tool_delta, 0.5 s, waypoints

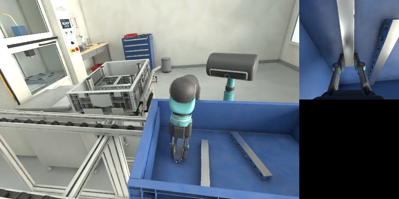R 55 433 401, -10 99 -13, 96 6 -28, 24. Camera 1330, -5 46 89, 99 11 0

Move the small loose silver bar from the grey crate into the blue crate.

R500500500500500500523
